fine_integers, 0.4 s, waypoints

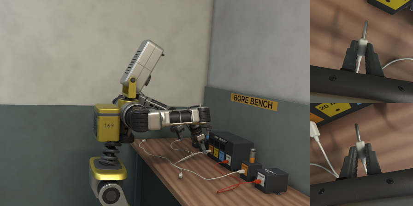R 518 40 75, 42 -6 -91, -14 -99 0, 15. L 512 375 60, 41 8 -91, 19 -98 0, 15. Base. Camera -291 -1436 560, 31 94 -13, 95 -31 6
51788,3991,7479,30289,-2117,6660,1541,51232,37459,5979,-30166,-2876,-6675,1543,0,0,0

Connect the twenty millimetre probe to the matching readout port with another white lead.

54520,5770,5624,30683,23,6777,38,54564,36235,5411,-30713,-109,-6889,38,20,-2,-1
